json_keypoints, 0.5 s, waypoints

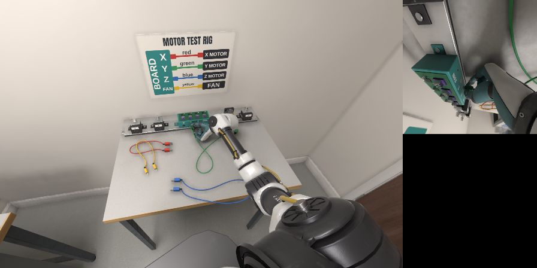R 621 -345 38, 88 47 -9, -12 2 -99, 0, tips 15 37 124, 16 58 125, 7 45 63, -10 43 56, -22 42 51. Base. Head -32 45. Camera 75 -47 631, 58 -37 -72, -53 -85 2
{"arm": {"points": [515.2, -400.9, 48.8, 621.9, -345.0, 47.8, 619.5, -344.6, 27.9], "thumb": [14.7, 36.6, 124.3], "index": [15.8, 58.1, 125.4], "middle": [6.9, 44.7, 62.9], "ring": [-9.8, 42.6, 56.0], "little": [-22.0, 41.9, 50.9]}, "base": [0.0, 0.0, 0.000], "head": [-0.556, 0.777]}

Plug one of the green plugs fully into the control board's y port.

{"arm": {"points": [521.0, -398.6, 59.5, 627.6, -343.0, 51.7, 624.8, -344.0, 32.0], "thumb": [20.6, 47.8, 120.7], "index": [17.8, 46.1, 121.4], "middle": [6.8, 44.8, 63.5], "ring": [-9.9, 43.0, 56.5], "little": [-21.2, 41.1, 51.8]}, "base": [-0.3, -0.2, 0.000]}
